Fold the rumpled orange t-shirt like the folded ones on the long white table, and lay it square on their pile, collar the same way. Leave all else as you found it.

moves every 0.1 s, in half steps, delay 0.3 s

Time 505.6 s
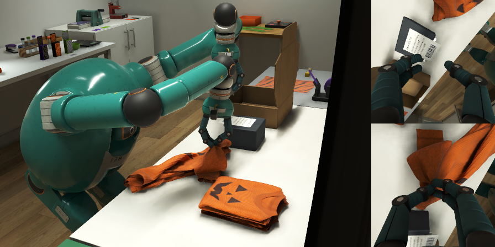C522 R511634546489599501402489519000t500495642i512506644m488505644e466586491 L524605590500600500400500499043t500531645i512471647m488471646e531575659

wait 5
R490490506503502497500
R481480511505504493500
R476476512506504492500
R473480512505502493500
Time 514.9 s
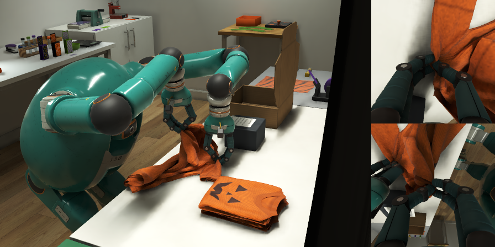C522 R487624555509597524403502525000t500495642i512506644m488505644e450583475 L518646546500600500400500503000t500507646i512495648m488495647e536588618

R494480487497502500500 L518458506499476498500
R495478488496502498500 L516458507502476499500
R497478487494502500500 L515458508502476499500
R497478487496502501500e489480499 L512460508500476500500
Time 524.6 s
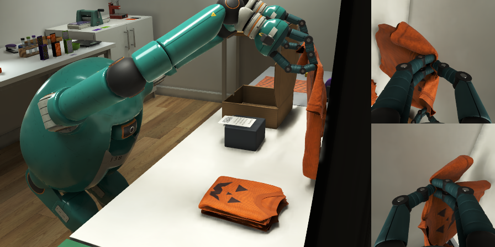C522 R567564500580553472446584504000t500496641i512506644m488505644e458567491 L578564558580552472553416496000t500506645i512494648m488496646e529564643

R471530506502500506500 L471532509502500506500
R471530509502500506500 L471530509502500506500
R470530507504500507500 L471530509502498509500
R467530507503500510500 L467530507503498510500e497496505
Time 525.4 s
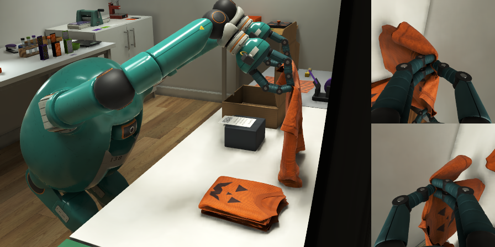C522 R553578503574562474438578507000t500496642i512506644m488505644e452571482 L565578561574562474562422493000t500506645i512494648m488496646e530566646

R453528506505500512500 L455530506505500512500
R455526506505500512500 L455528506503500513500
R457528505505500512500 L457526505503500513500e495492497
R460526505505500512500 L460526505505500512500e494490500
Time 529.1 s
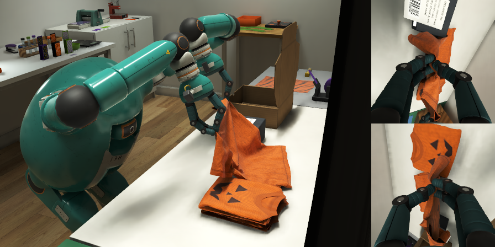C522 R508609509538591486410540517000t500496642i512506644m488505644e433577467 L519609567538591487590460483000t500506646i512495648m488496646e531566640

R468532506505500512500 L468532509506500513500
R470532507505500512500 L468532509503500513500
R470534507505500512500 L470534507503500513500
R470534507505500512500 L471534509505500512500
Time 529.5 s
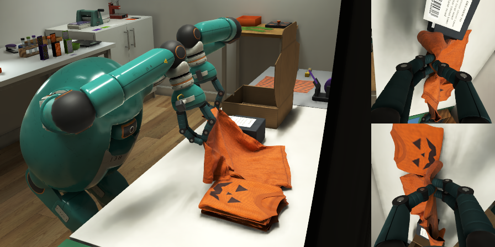C522 R500616511529595490406530518000t500496642i512506644m488505644e431579466 L512616569529595490593469482000t500506646i512495648m488496646e532569639

R472532508505500512500e490504495 L471534509505500512500
R472532508505500512500 L472534508505500512500
R474532509505500512500 L474532509505500512500e503510495
R474534509503500513500 L475532511505500512500e504510499
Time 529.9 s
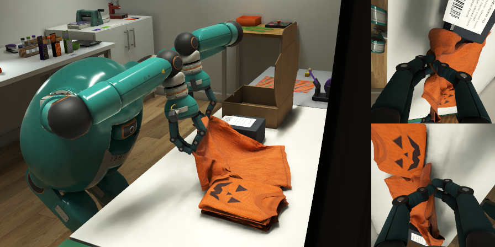C522 R493624513520598493404521519000t500496642i512506644m488505644e430581464 L505624570520598493596479481000t500506646i512495648m488496646e533572637

R475532508503500510500 L476530509503500510500
R475530508504500507500 L476530509502500509500
R477528507502500506500 L475530508502500506500
R477528507502500506500 L478530508502500506500
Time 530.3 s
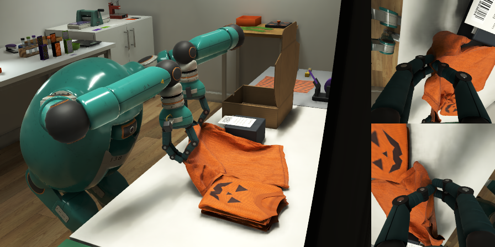C522 R487631515511599496403512520000t500496642i512506644m488505644e429584463 L499631572512599496597488480000t500506646i512495648m488496646e534575636

R480528507502500506500 L478528508502500506500
R480528507502500506500 L479528510502500506500
R480528507502500506500 L481528508502500506500
R480528507502500506500 L481526508502500506500
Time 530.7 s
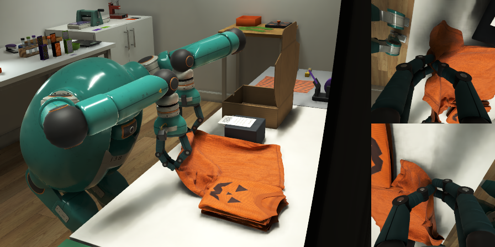C522 R482638516507600498402507520000t500496642i512506644m488505644e428586462 L493638574507600497598493480000t500506646i512495648m488496646e535578634

R482526507502500506500 L482526510504500507500
R484524506502500506500 L484524509502500506500
R490514503 L491514505501500504500
L497504503
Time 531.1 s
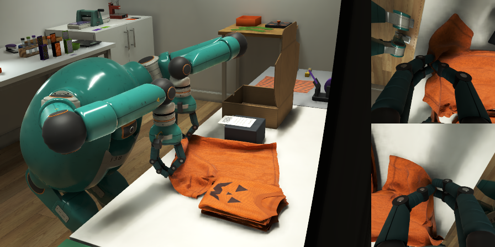C522 R477644518502600500402502520000t500496642i512506644m488505644e427589461 L489644576503600499598497480000t500506646i512495648m488496646e536582632

R500500500
hold
hold
hold
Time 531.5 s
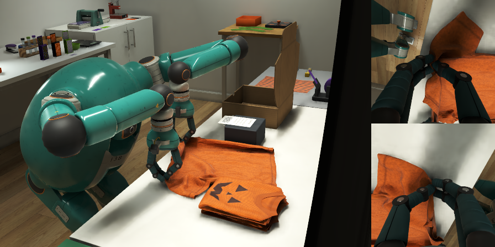C522 R475647519500600500402500520000t500496642i512506644m488505644e427590461 L487647577500600500598500480000t500506646i512495648m488496646e537583632

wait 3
R498504501 L498504501
R496508501 L497508500
R494510500 L496510501
R494506500 L496508501t500470480m500522487
R496502501t500515492i500487494m500488494 L494504502t500477486i500519489m500516491
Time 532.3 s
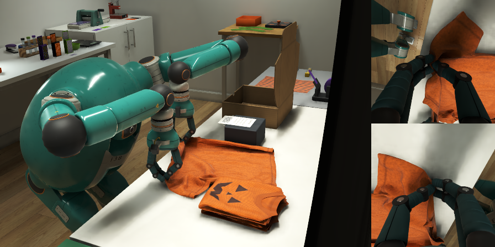C522 R475647519500600500402500520000t500496642i512506644m488505644e427590461 L487647577500600500598500480000t500506646i512495648m488496646e537583632

R496500501t500501499i500499499m500500499 L494500502t500491495i500507495m500505497
R493500501t500491503i500507502m500508502 L493500501t500507499i500493498m500491500
R493500501t500488503i500509502m500510502 L491500502t500504500i500497499m500495500
R493500501t500485504i500512502m500512502 L491500502t500513500i500488500m500487500
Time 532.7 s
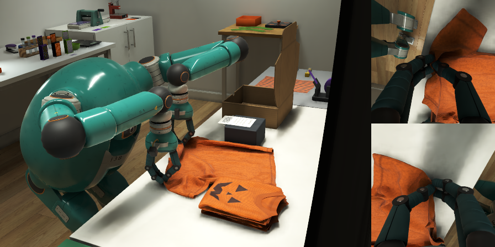C522 R474648519500600500402500520000t500495642i512506645m488505644e426590461 L486648577500600500598500480000t500506646i512494648m488496646e537584631

R493500504t500492502i500506501m500507501 L493498501t500506501i500494501m500494501
R494500502t500494500i500506500m500506500 L493498501t500509500i500491500m500491500
R496498501 Lt500504500i500495500m500496500e496494495
R496498501t500496500i500505500m500505500 L497500500t500507500i500493500m500493500
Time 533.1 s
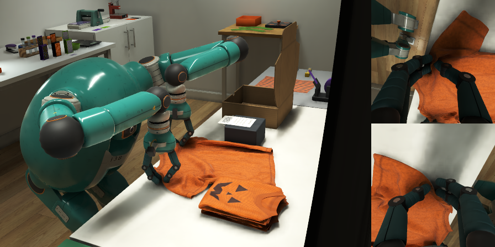C522 R473648519500600500402500520017t500482646i512516647m488516646e425590461 L484648578500600500598500480011t500515645i512487646m488486646e537583630

R497498500t500496500i500504500 L497498500t500504500i500496500m500496500
R498492501i500504500m500504500 L498492501t500504500i500495500m500495500
R500482500t500497500i500503500m500503500e497484503 L501482502t500503500i500496500m500496500
R500470500 L501470502
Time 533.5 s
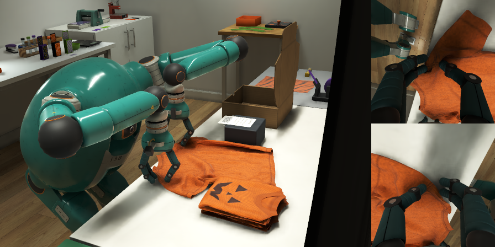C522 R471648519500600500402500520027t500478645i512521647m488521646e425590461 L483648578500600500598500480025t500522645i512480646m488479646e536582629

R500462500t500498500i500502500m500502500 L501462502t500503500i500497500m500498500
R500460500 L501460502t500502500
R500458500 L503460503i500499500m500499500
R502460499502508499500i500501500 L504462505500502500500
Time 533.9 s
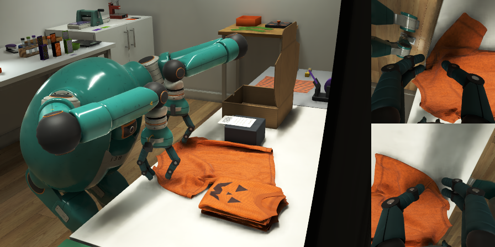C522 R471643519500600500402500520033t500474645i512524647m488525646e424586461 L483643578500600500598500480033t500525645i512475646m488475646e536579631

R502464496502518496500t500499500m500501500 L506466508500504500500
R500464494503522495500 L512470514500506500500
R502464493505520493500 L515470518500506500500
R504464492504520492500 L518470521500506500500
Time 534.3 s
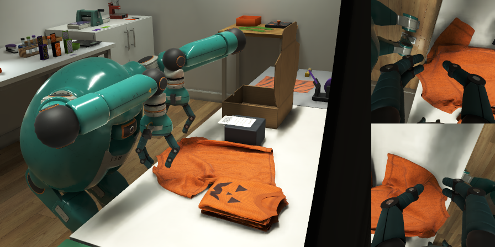C522 R472634519501600501403501524035t500473645i512526647m488526646e423583462 L484634579500600500598500479036t500527645i512474646m488474646e534575634

R504464489503522495500 L523470525500506500500e493490545
R505464488503522495500 L527472529502506499500e495492554
R507464486505520493500i500501500 L528472534500506500500t500501500i500499500m500499500e491496555
R506464485504520492500 L532472535500506500500
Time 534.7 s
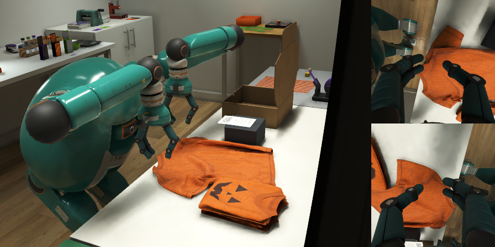C522 R472626518507600503408505540037t500472645i512526647m488526647e418580461 L487628583500600500597500475036t500527645i512474646m488474646e534573643

R507464484502522493500e481484503 L535472538500506500500
R507464484503522495500 L539474543502506499500
R507464484503518495500 L538476542502506499500
R504478489502510496500 L521486524
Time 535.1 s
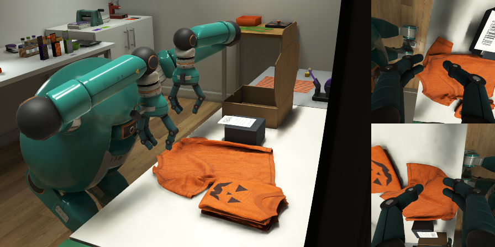C522 R474618514513599505416509554037t500472645i512527647m488526647e413578461 L494621591500600499595500470037t500528646i512473647m488473646e532573657

L506496508
hold
hold
hold
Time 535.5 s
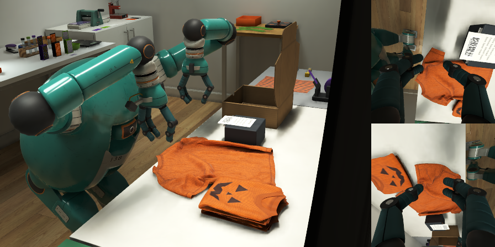C522 R475612512517598505423510563037t500472645i512527647m488526647e411577461 L500617598500600500594500467038t500528646i512473647m488473646e530575665

hold
R529502510504508502500 L502504499500514500500
R558504522510516502500 L502510496500530500500
R569506529513520502500 L505512496501536502500
R564506527513520502500 L502512496501536502500
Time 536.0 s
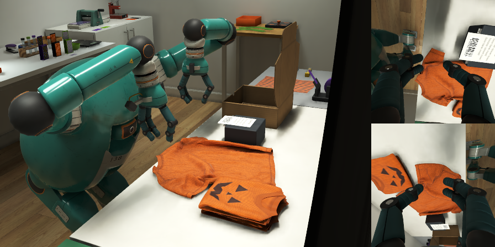C522 R475612512517598505424510564037t500472645i512527647m488526647e414577462 L500617598500600500594500466038t500528646i512473647m488473646e530575664

R562506527513518500500e550498516 L500512497500536500500
R560506528513518500500 L502510496500534500500
R560508528511518501500 L502510496498534501500
R559510526511518501500i500499500 L502512496498536501500
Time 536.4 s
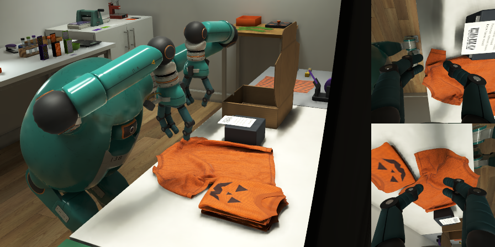C522 R490613518516598512434501575037t500472645i512527647m488526647e427577465 L501620597500600501581500442038t500528646i512473647m488473646e531577663

R559510526511520501500 L503512497500536500500
R556510526511520501500 L502510496500534500500e502504496
R554512527513518500500 L502510496500534500500
R554512527513518500500e535504520 L500510497500534500500
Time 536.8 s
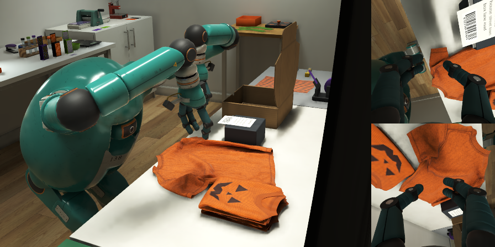C522 R503615524517597519445494583037t500472645i512527647m488526647e438578469 L501622596500600500562500422038t500528646i512473647m488473646e532580662

R554512527513518502500 L500512497500536500500
R553510529511518501500 L502512496500536500500
R550512528511518501500 L503512497500534500500
R549512527513518500500 L503510497500534500500
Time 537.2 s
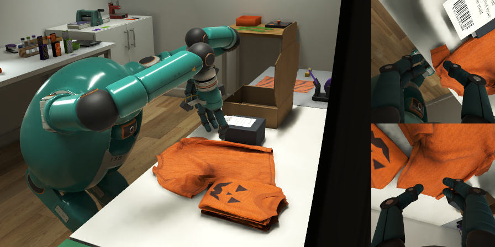C522 R516617531518595525458485589037t500472645i512526647m488526647e447580474 L502625595500600500540500408038t500528646i512473647m488473646e533581661

R547514528513518502500 L502510496500534500500
R547516528511516507500t500501500i500499500m500499500 L502512496498534501500
R547518528511514507500e536506533 L502512496498536501500
R546518529510516505500 L502512496500536500500
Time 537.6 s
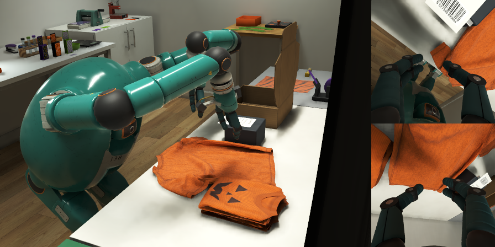C522 R527620537521593531471475592037t500472645i512526647m488526647e455583480 L502627595500600500513500401038t500528646i512473647m488473646e534584660

R544516528510516505500 L502510496500534500500e502504496
R544520528510514505500 L502510496500534500500
R543522529510514505500 L503512497500534500500
R542524528511516507500 L503512497500536500500
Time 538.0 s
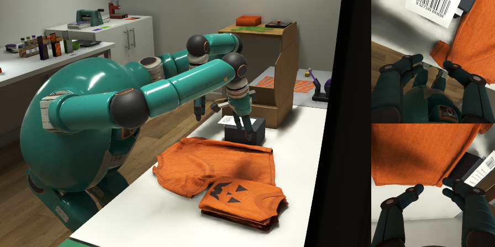C522 R537624544520591536483467593035t500473645i512525647m488526647e463585487 L502630594500600500486500401038t500528646i512473647m488473646e535586659

R542522528511516507500 L502510496500536500500
R540524529510514505500t500501500i500499500 L500512497500534500500
R539526530510514505500i500499500 L502512496500534500500
R536526527510514505500i500500499 L502510496500532500500
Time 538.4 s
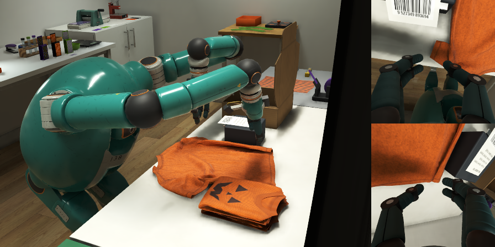C522 R547628550519589541496459591035t500473645i512525647m488526646e470589495 L503632593500600500460500408038t500528646i512473647m488473646e536589658

R521516516507510502500i500501500 L502506499500520500500
Ri500501500
hold
hold
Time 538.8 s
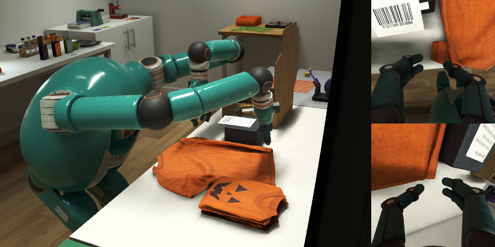C522 R555634557520587545507452588034t500474645i512524646m488526646e475593503 L503635592500600501439500421038t500528646i512473647m488473646e537591657

R500500500 L500512500
L498524501t500499500i500501500
L500528503
L501526502
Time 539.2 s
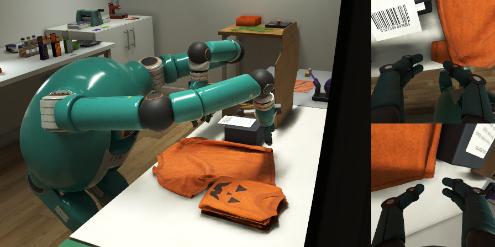C522 R555634557521586546507452587034t500474645i512525646m488526646e474593502 L504635592500600500438500422038t500528646i512473647m488473646e537592657

L500528503m500501500
L500528503t500499500m500501500e501508507
L500526503e499504511
L501526502e501512507
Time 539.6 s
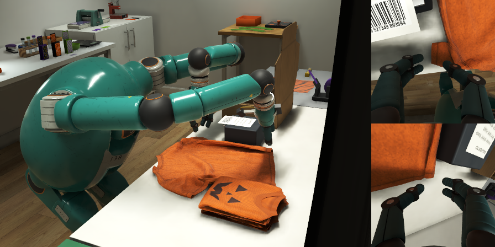C522 R555634557521586546507452587034t500474645i512525646m488526646e474593502 L504641593500600501438501421037t500527645i512474646m488473646e537595658

L501528502i500501500m500501500e501514504
L501526502t500497500i500503500m500503500e501512504
L500516500t500494498i500504499m500504499e501510502
L497504497t500497500i500503500m500503500
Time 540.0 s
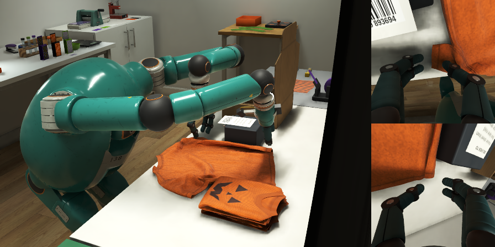C522 R555634557521586546507452587034t500474645i512525646m488526646e474594502 L504647593500600500438500421035t500526645i512474646m488474646e537597659

L497500497t500496499i500503499m500503499
L497502497t500488497i500509498m500509498
L497500497t500497501i500504501m500504501
L497500497t500499501i500502501
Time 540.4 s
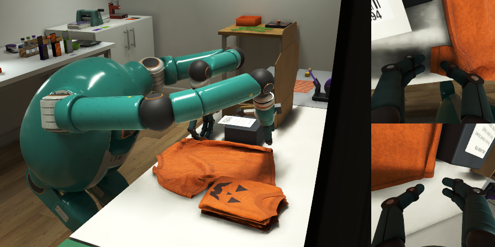C522 R555633557521586546507452587034t500474645i512525646m488526646e474593502 L503650593500600501438501421027t500522645i512477646m488478646e537599659

L497500497t500501502i500502501m500502501
L496500495t500491497i500507498m500507498
Lt500480491i500516494m500516494
L497500497t500472484i500523489m500523489
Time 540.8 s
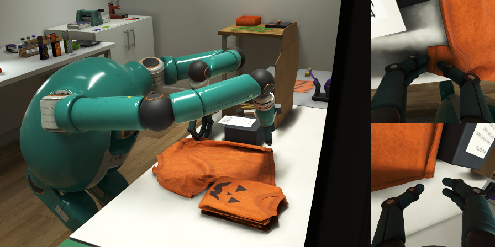C522 R555634557521586546507452587034t500474645i512525646m488526646e474593502 L503650592500600501438501421018t500517645i512482646m488482647e538599657

L497500497t500479488i500519492
L499500496m500516493
L499500496t500483490
L497500497t500482490m500517493
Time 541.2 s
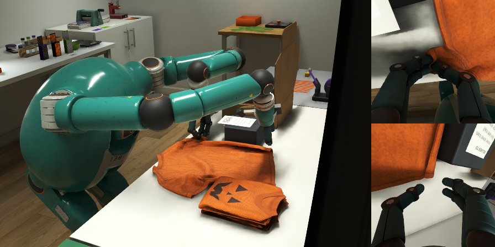C522 R555634557521587546507452587034t500474645i512525646m488526646e474593502 L502650591500600501438501421000t500504640i512493643m488492643e538599656

Li500516492m500517492
Lt500481489
Li500517492m500518491
Lt500481488
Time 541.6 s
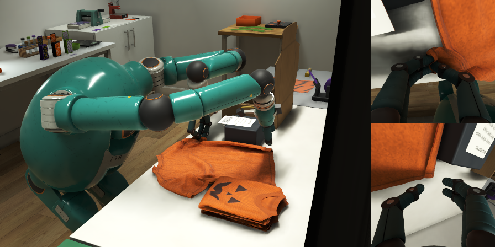C522 R555634557521586546507452587034t500474645i512525646m488526646e474593502 L502650591500600501438501421000t500503641i512493644m488492644e538599655

Lm500519491
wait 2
Lt500480488
Li500517491
R500502500
R501508502500500503500m500499500 Li500518491
R501516504501502504500 Lt500480487m500520490
R501518504501502504500i500499500
R501520504498502504500i500500501
R501518504498502504500t500504499i500498499m500497499
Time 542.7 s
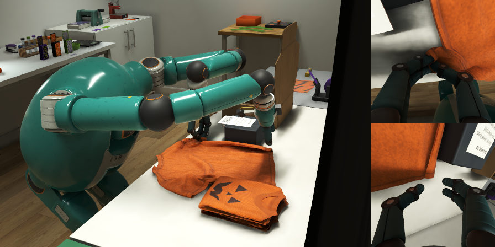C522 R555635557519587546508452587034t500474645i512525646m488525646e475594503 L502650591500600501438501421000t500503641i512493644m488492645e538599655

R500518506501502504500t500501500i500499500m500500501
R501520504501502504500t500503499i500497499m500498499
R501520504500502506500t500499500i500500501m500500501
R501520504500502506500e503504510
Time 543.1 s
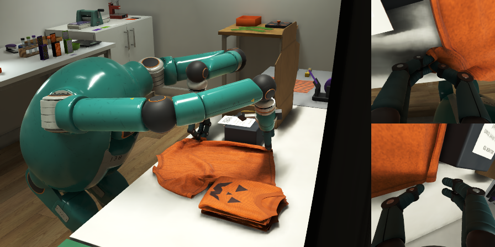C522 R555639558517587545511453587031t500476645i512524646m488524646e476596505 L502650591500600501438501421000t500503641i512493644m488492645e538599655

R501518504501502504500m500501500e505502509
R500516503500502503500t500500501i500499500m500499500
R501516504500502503500
R500512503
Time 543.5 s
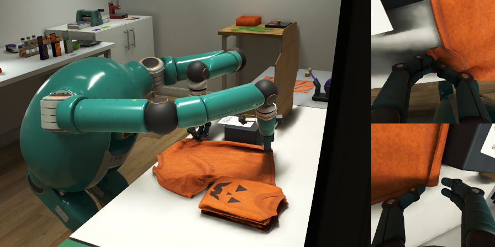C522 R556644559515588545514453587031t500476645i512524647m488524647e477598507 L502650591500600501438501421000t500503641i512493644m488492645e538599655

hold
R500500500
hold
hold
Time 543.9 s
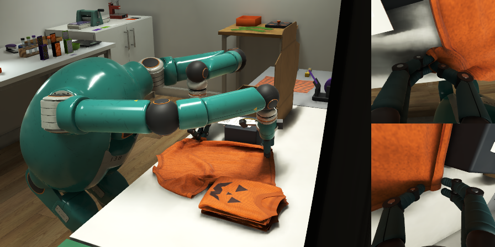C522 R556646560513588545516453587030t500476646i512523647m488523647e477599508 L502650591500600501438501421000t500503641i512493644m488492645e538599655

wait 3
Rt500501500
R500500503
R500502506i500499500m500499500
R499502508t500501500i500498500m500498500
R501502507t500503500i500497500m500497500
R500502506t500505499i500496499m500497499
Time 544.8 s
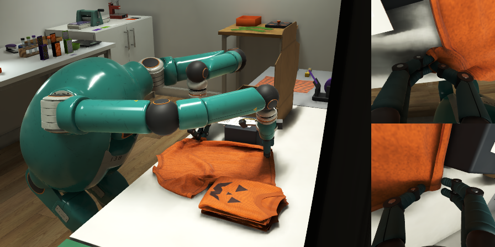C522 R556646560514588545516453587029t500477646i512523647m488523647e478599508 L502650591500600501438501421000t500503641i512493644m488492645e538599655

R500502506t500503500i500496500m500497500
R498502504t500506498i500495499m500495499
R498502504t500512496i500491497m500490497
R498502504t500520491i500485494m500484494
